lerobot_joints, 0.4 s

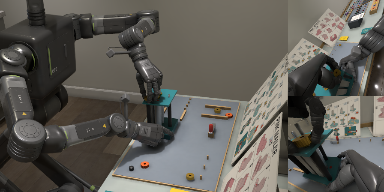R joints 64 49 -87 109 29 -24 105, 490 -47 26, -1 76 -64, 100 1 0, 67, tips 15 -8 124, 16 102 125, 6 45 63, -10 43 56, -22 42 51. L joints 95 22 -84 109 63 -73 53, 457 -42 168, 0 1 -100, -81 59 0, 18, tips 17 -30 124, 24 -64 125, 6 -63 125, -9 -40 62, -21 -39 55. Torso joints 251. Base. Camera 896 -1253 821, -31 84 -45, 94 32 -6
{"right_j1.pos": 64.2, "right_j2.pos": 49.0, "right_j3.pos": -87.2, "right_j4.pos": 108.6, "right_j5.pos": 28.5, "right_j6.pos": -23.7, "right_j7.pos": 104.9, "right_grip.pos": 69, "right_thumb_x.pos": 15.4, "right_thumb_y.pos": -8.3, "right_thumb_z.pos": 123.9, "right_index_x.pos": 15.6, "right_index_y.pos": 101.6, "right_index_z.pos": 124.8, "right_middle_x.pos": 6.2, "right_middle_y.pos": 45.1, "right_middle_z.pos": 62.8, "right_ring_x.pos": -9.8, "right_ring_y.pos": 42.6, "right_ring_z.pos": 55.8, "right_little_x.pos": -21.8, "right_little_y.pos": 42.1, "right_little_z.pos": 50.7, "left_j1.pos": 95.0, "left_j2.pos": 22.5, "left_j3.pos": -84.1, "left_j4.pos": 109.1, "left_j5.pos": 63.2, "left_j6.pos": -72.8, "left_j7.pos": 53.4, "left_grip.pos": 19, "left_thumb_x.pos": 17.0, "left_thumb_y.pos": -30.3, "left_thumb_z.pos": 124.0, "left_index_x.pos": 23.8, "left_index_y.pos": -63.5, "left_index_z.pos": 125.0, "left_middle_x.pos": 6.4, "left_middle_y.pos": -63.0, "left_middle_z.pos": 125.0, "left_ring_x.pos": -9.5, "left_ring_y.pos": -40.1, "left_ring_z.pos": 61.6, "left_little_x.pos": -20.5, "left_little_y.pos": -39.0, "left_little_z.pos": 55.4, "t1.pos": 251.4, "forward.pos": 0.0, "left.pos": 0.0, "turn_left.pos": 0.0}

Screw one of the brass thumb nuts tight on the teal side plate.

{"right_j1.pos": 64.3, "right_j2.pos": 48.9, "right_j3.pos": -87.3, "right_j4.pos": 108.4, "right_j5.pos": 28.6, "right_j6.pos": -23.5, "right_j7.pos": 104.9, "right_grip.pos": 54, "right_thumb_x.pos": 14.9, "right_thumb_y.pos": 17.7, "right_thumb_z.pos": 126.8, "right_index_x.pos": 16.0, "right_index_y.pos": 76.7, "right_index_z.pos": 128.4, "right_middle_x.pos": 6.3, "right_middle_y.pos": 44.3, "right_middle_z.pos": 63.5, "right_ring_x.pos": -10.0, "right_ring_y.pos": 42.9, "right_ring_z.pos": 55.8, "right_little_x.pos": -21.1, "right_little_y.pos": 41.3, "right_little_z.pos": 51.2, "left_j1.pos": 90.0, "left_j2.pos": 23.6, "left_j3.pos": -77.6, "left_j4.pos": 94.5, "left_j5.pos": 95.2, "left_j6.pos": -64.8, "left_j7.pos": -14.4, "left_grip.pos": 4, "left_thumb_x.pos": 15.0, "left_thumb_y.pos": -41.3, "left_thumb_z.pos": 121.0, "left_index_x.pos": 23.1, "left_index_y.pos": -57.4, "left_index_z.pos": 123.7, "left_middle_x.pos": 6.3, "left_middle_y.pos": -58.5, "left_middle_z.pos": 123.3, "left_ring_x.pos": -9.5, "left_ring_y.pos": -40.1, "left_ring_z.pos": 58.6, "left_little_x.pos": -20.5, "left_little_y.pos": -39.0, "left_little_z.pos": 53.4, "t1.pos": 251.3, "forward.pos": 0.1, "left.pos": -0.1, "turn_left.pos": 0.0}
